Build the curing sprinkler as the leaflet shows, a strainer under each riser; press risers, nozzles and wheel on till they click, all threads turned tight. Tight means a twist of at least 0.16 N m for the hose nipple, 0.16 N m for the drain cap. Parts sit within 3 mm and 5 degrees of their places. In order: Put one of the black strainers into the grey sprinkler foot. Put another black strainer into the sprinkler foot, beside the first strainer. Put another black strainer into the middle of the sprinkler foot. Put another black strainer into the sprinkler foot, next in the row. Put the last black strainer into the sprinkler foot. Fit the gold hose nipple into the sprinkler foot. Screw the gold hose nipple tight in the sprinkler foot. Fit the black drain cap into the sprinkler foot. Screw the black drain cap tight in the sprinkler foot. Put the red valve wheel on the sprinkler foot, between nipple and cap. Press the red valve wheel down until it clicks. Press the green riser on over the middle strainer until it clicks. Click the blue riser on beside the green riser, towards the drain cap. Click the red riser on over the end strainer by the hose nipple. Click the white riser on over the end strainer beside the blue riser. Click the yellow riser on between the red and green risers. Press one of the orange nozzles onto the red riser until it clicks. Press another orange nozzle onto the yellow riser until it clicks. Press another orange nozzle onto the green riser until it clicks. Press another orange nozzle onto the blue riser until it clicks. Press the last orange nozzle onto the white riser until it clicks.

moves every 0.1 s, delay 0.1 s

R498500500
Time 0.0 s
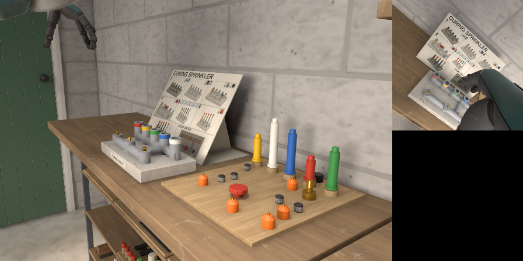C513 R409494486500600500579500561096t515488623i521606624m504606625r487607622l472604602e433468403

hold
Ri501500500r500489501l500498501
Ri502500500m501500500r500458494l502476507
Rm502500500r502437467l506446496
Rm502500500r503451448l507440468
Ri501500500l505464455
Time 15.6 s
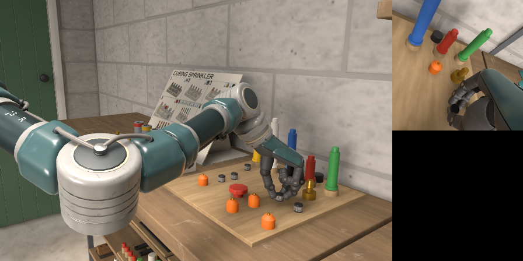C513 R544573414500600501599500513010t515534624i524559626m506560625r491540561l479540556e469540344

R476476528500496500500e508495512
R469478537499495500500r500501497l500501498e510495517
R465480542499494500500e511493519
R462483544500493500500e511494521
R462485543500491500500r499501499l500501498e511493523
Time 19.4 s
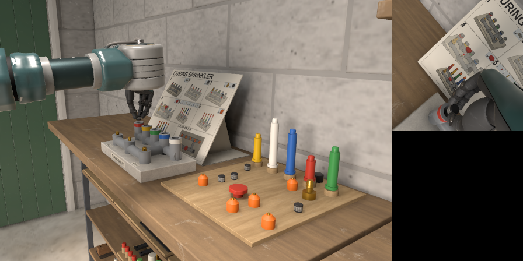C513 R449551524500600500561500579010t515534624i524558626m506559625r490542556l478542551e469507427

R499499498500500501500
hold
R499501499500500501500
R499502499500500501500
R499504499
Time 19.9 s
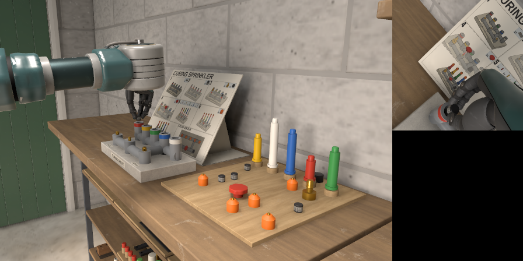C513 R449551524499600500561501579010t515534625i524559626m507559625r490543556l478542551e469507427

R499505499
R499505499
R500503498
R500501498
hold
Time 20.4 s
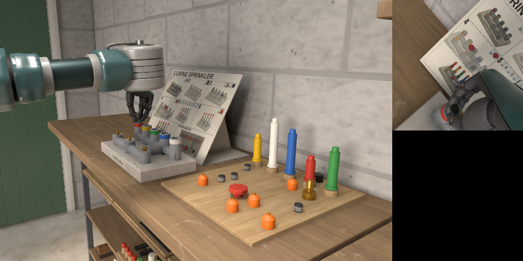C513 R449553524498600500561501579010t515534625i524559626m507559625r490543556l478542551e469508427

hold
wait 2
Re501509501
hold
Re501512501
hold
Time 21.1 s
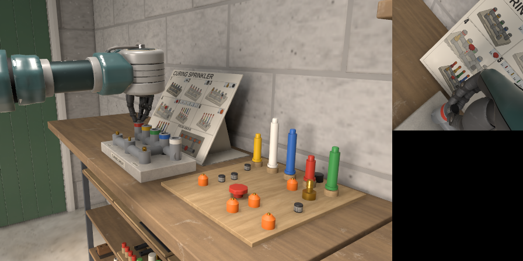C513 R449554524498600500561501579010t515534625i524558626m506559625r490543556l478542551e469510427

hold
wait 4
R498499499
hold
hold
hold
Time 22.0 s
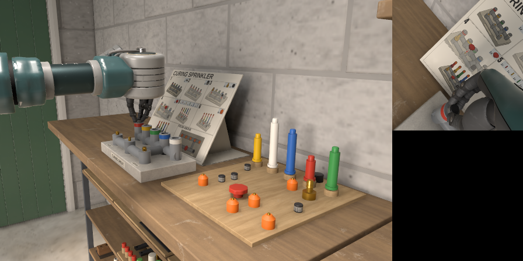C513 R448554524498600500561501579010t515534625i524558626m506559625r490543556l478542551e469512428

Rt501506499i500497499m500497499
Rt499500500i500499500m500499500
Rt500499500i500501500m500501500
Rt500499500i499502500m500502500
Rt500499500i499503500m500503500
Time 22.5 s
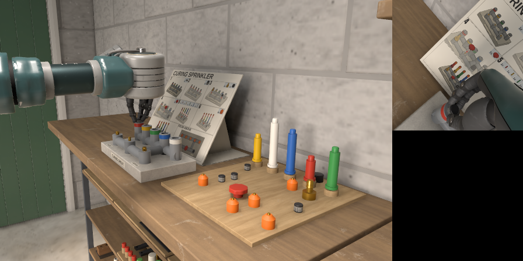C513 R448554524498600500561501579013t515532625i524559626m507560626r490543556l478542551e469512428

Rt500498500i500503500m500503500
Rt500493499i500510499m500507499r500499502l500499503
Rt500494499i500508499m500505499r500498506
Rt500497500i500504500m500503500r500499505l500498506
Rl500499504
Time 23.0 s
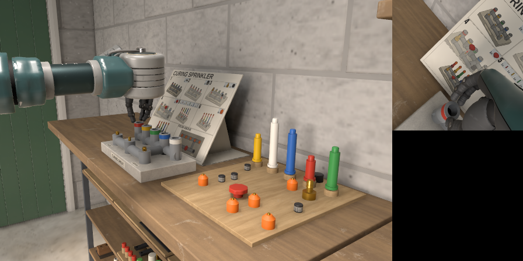C513 R448554524498600500561501579028t515526624i523569625m507567625r490541560l478540554e469512428

Ri500499500r500500502l500500503
Rr500500502l501500502
R500496498r500500502
R500491498r500500502
R501482495500503500500l500500501
R504473488500506500500r500499501
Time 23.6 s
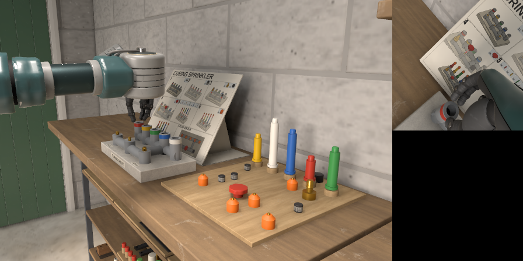C513 R449552524498600500561501579027t515526625i523568625m507568625r490541564l479539558e469511428

R511468478500511500500r500499501
R520469466500516500500
R526474459500520500500
R531480456499523500500
R534484456499525500500e510504479
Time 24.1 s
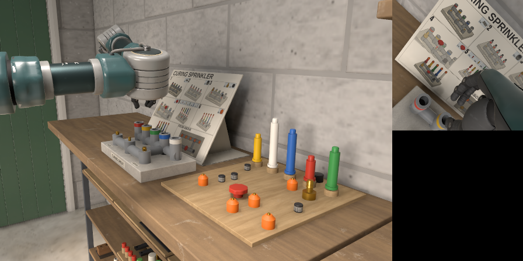C513 R456539512498600501576501565027t515526625i523568625m507568625r490540566l479539559e473510421

R537487457499528499500e509503480
R539490459499530499500e508502481
R542492461498531499500e506501484
R540495465498529500500e505501486
R534496472499524500500
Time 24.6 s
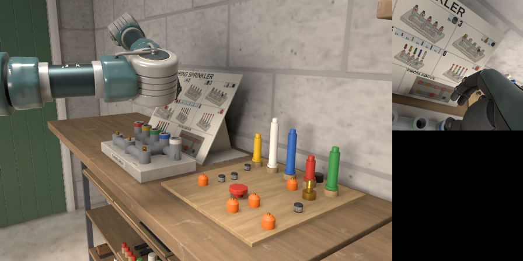C513 R476533492498600501598501521027t515526625i523568625m507568625r490540566l479539559e477512411

R528497478499520499500
R526497480499519499500e502480488
R535499476499524499500e500471486
R550496469499532499500e499462485
R563491465500539498500e497454486
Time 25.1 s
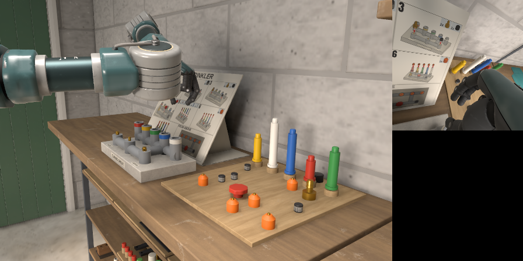C513 R488533483498600500600502493027t515526625i523568625m507568625r490540566l479539559e479508405

R571484464500542497500e493443492
R574487468500541497500e490449504
R573494473500537497500e487460514
R567503480501529498500e487474524
R554513486500520498500e489493529
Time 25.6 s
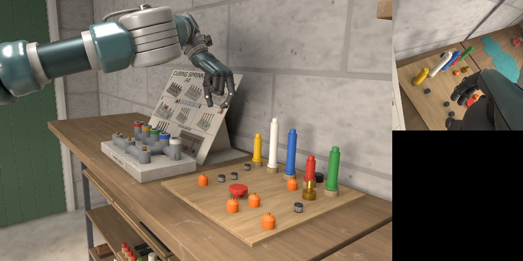C513 R513533470498600499585502447027t515526625i523568625m507568625r490540566l479539559e477492403

R534524491500511498500
R519534494500506499500
R507545496
R501551496
R498549497
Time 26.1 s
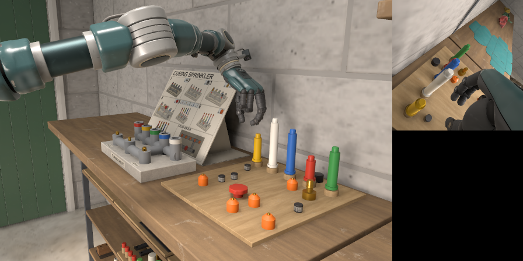C513 R534546466499600501567501426027t515526625i523568625m507568625r490540566l479539559e475494411

R498541498500500499500
R498531498
R498522497
R498512497
hold
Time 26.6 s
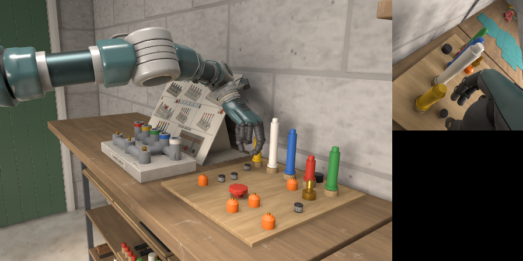C513 R534566466500600500567501426027t515526625i523568625m507568625r490540566l479539559e476503412

hold
hold
hold
R498502497
R498507497
R498514497
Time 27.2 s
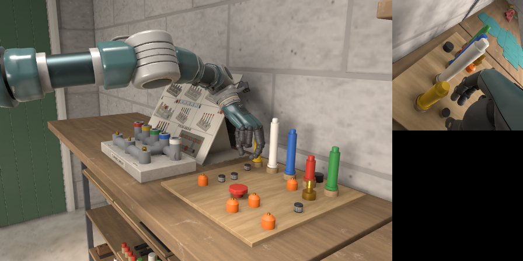C513 R534568466500600500567501426027t515526625i523568625m507568625r490540566l479539559e476504412

R498517497
R498516497
R498510497500500500500
R498505497
hold
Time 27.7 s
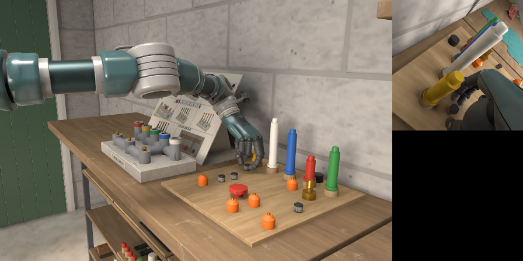C513 R534575466499600500567501426027t515526625i523568625m507568625r490540566l479539559e477509412

hold
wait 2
Rt500505500i500497500m500497500
Rt500507500i500495500m500495500
Ri500495500m500495500
Rt500506500i500495500m500495500
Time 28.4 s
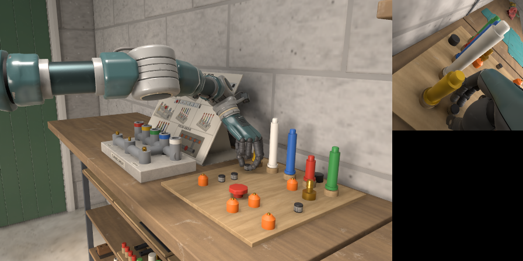C513 R534575466499600500567501426018t515531625i523564625m507564625r490540566l479539559e477510412

Rt500506500i500495500m500495500
Rt500502500i500495500m500499500
Rt500504498i500499499m500498499
Rt501509497i499498499m499496498r500500499
Rt501513496i499496499m499494498r500500497l501500497
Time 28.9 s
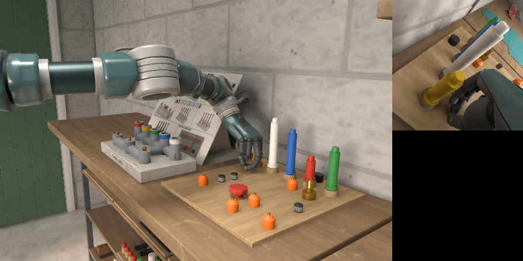C513 R534575466499600500567501426012t515534625i524560625m507561626r490540566l479539559e477510412

Rt501510497i499496499m500495498
R497497496i499495498r500500497
R497491497r500500497l500500498
R498482497l500500498
R498473497r500500497l500501498
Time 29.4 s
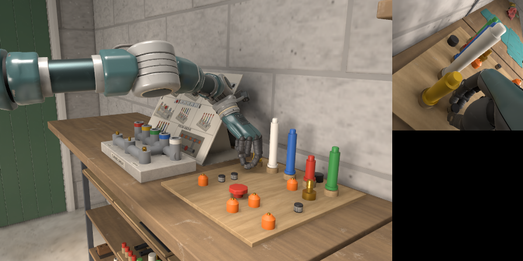C513 R534574466499600500567501426011t515535624i523560625m507561625r490540561l479540555e477508412

R498465496t500510497l500501498
R498454497r500501497l500501498
R498447497l500501498
R496447498500499500500m499494498l500501498
R492454500500497500500t500511497r499501499e497483499
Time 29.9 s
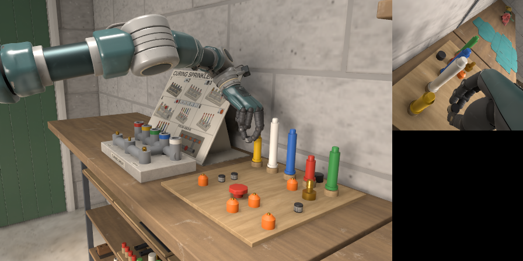C513 R534553466499600500567500426011t515535624i523560625m507561625r491541557l478541552e476497411

R480466509500492500500e498487496
R466478517500487500500t501512496i500494498m500494497r499501499
R455488524500481500500r500502499
R451494526500476500500
R450499527500472501500
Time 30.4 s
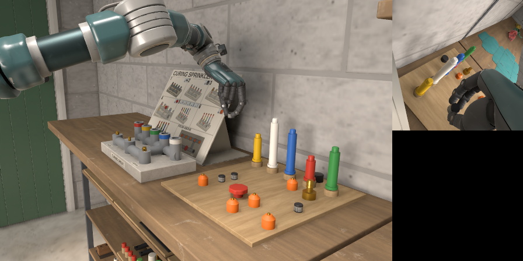C513 R522540472500600500579500439010t515535624i524560625m506561625r490542556l478542551e474488408

R451501527500470501500
R450503528501468501500
R450504528501466501500
R450505528501466501500
R451505528500466500500e502509504
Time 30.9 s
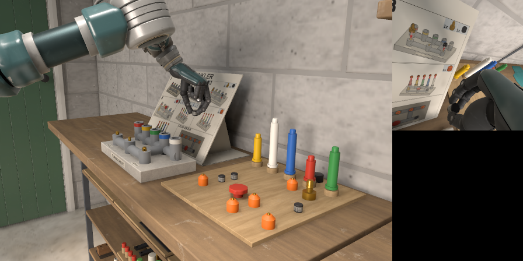C513 R495541488500600500600500494010t515535624i524560625m506561625r490543556l478542551e474484406

R451507528500468500500
R451508528501469501500
R451509528501472501500
R452510527501475501500
R457512524501481500500
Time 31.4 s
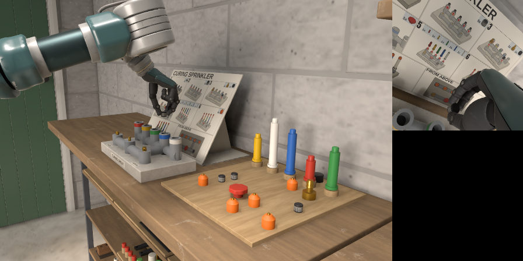C513 R470545502500600500589500546010t515535624i524560625m506561625r490543556l478542551e474488410

R465511520501486500500
R477511513501492501500
R489510506500496501500
R497507501
hold
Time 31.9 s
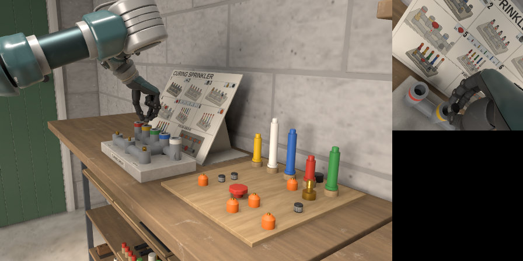C513 R457551510500600499579500561010t515535624i524560625m506561625r490543556l478542551e470486418

hold
hold
R499501499
R499503500
R499505500
R499506499
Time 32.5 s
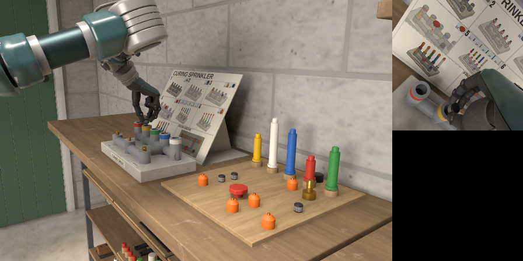C513 R457551510499600500579501561010t515535624i524560625m506561625r490543556l478542551e469487418

R499505498
R499504498t500511496i498494498
hold
hold
hold
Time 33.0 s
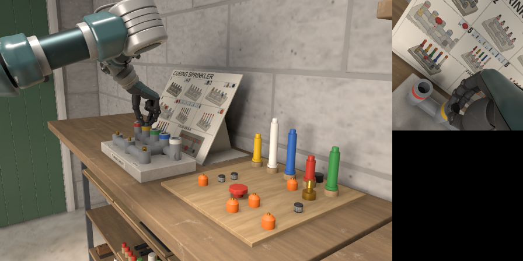C513 R457554510499600500579501561010t515535624i524560625m506561625r490543556l478542551e469487419

Rt500506499i499497500m500497499
Rt501500500i501500500m500500501
Rt500499500i500501500m500501500
Rt500499500i500502500m500502500
Rt500499500i500502500m500503500
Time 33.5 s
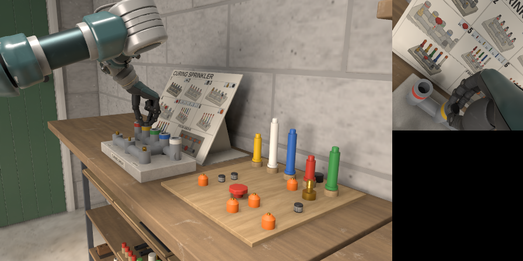C513 R457554510499600500579501561013t515533625i524561625m506562626r490543556l478542551e469487419

Rt500498500i500503500m500503500
Rt500493500i500507500m500507500r500498503l500500502
Ri500505500m500505500r500499503l500499503
Rr500498506l501497504
Rr500499504l501498505
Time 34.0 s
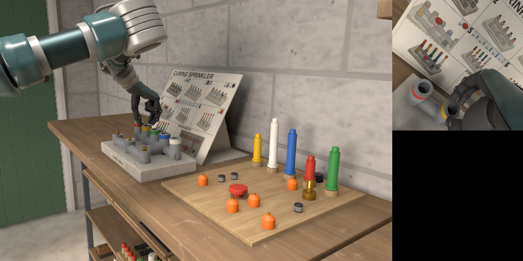C513 R457554510499600500579501561026t515527625i524568625m506569626r490542559l478541553e469487419

Rm500499500l500500503
Rr500500502l500500503
R500497498r500500502
R500492498r500500502
R505486492501501500500r500500502l501500501
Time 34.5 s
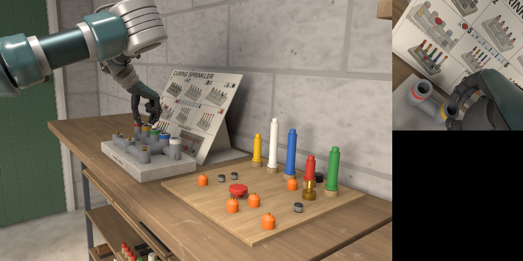C513 R457554510499600500579501561027t515526625i524568625m506568625r490541563l478539558e469487419

R513483483501502500500
R520486474500502500500l500500501e515513474
R523492471500503500500r500499501e510497471
R524496470500503499500e504482470
R527498466500504499500e502479467
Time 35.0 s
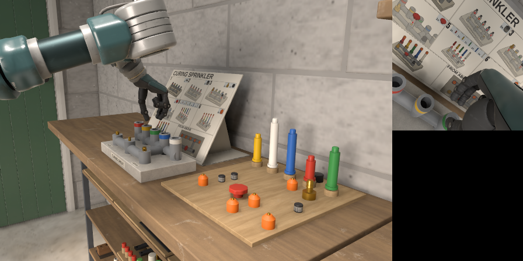C513 R466548500499600501582500558027t515526625i524568625m506568625r490540566l478539560e474489409

R532500460499506500500e500478463
R537502456500507500500
R538503455500507500500
R536504456500508500500
R535504457499508500500
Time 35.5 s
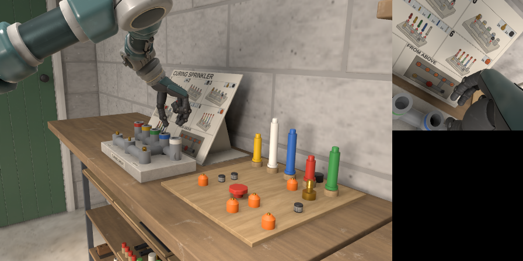C513 R483549481499600501587500549027t515526625i524568625m506568625r490540566l478539560e474477390

R535505457499508500500
R536505457500509500500
R536506457500509499500
R536507457500509499500
R535507457499509500500e496499479
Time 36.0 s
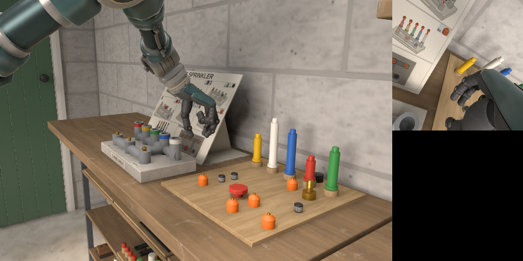C513 R502552459500600501593500536027t515526625i524568625m506568625r490540566l478539560e470469375

R535507457500509500500
R535507457500509499500
R535508458500508499500
R535508458499508500500
R535509458500508500500
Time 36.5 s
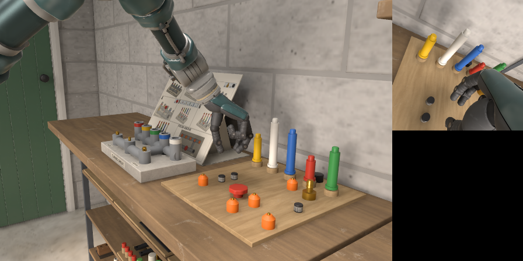C513 R520556438500600501598500522027t515526625i524568625m506568625r490540566l478539560e467468364

R535509458500508499500
R535509458500507499500
R535509459500506500500
R535510459500506500500
R531511462499505499500
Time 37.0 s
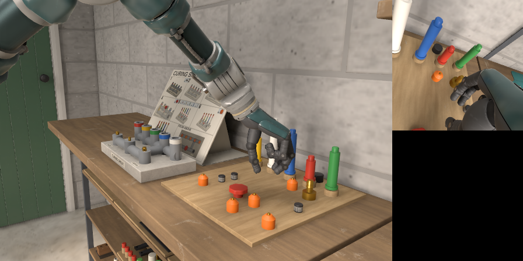C513 R539561417499600502600501509027t515526625i524568625m506568625r490540566l478539560e467470359

R527512467499503499500
R519510476500502499500
R512509486
R505505493
R501502499499501500500
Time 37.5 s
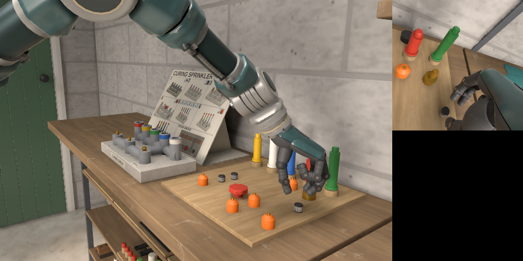C513 R550567404500600502600500505027t515526625i524568625m506568625r490540566l478539560e469476356

hold
R498499501
hold
R498500500
R499503501
R499508502500499500500
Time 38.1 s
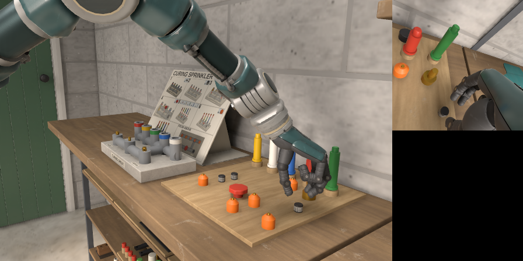C513 R551567404500600501600500504027t515526625i524568625m506568625r490540566l478539560e469476357

R498514503
R498517503
R498514502
R498510501
hold
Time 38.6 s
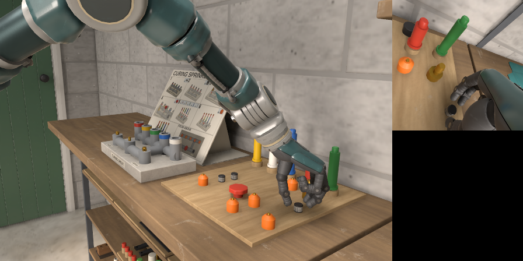C513 R551574405500600501600500505027t515526625i524568625m506568625r490540566l478539560e471479359

hold
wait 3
R499500501
R498500502
hold
R498499501
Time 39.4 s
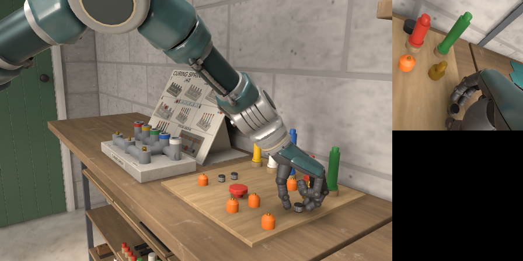C513 R551575405500600501600500505027t515526625i524568625m506568625r490540566l478539560e472479360

hold
hold
R499499500t500504500i500497500m500496500
Rt500506500i500495500m500495500
R499499500i500495500m500495500
Rt500505500i500495500m500494500
